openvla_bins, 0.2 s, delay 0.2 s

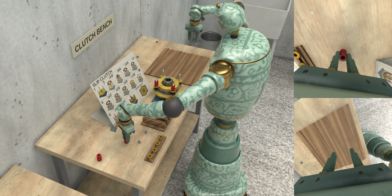R 323 -412 2174, 1 77 63, 81 37 -46, 43. L -113 220 1683, 0 78 63, -58 -51 63, 22. Base. Camera 1273, -1 -78 -63

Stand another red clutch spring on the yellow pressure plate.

128 128 128 128 128 128 99 143 98 131 128 128 128 0 128 128 128
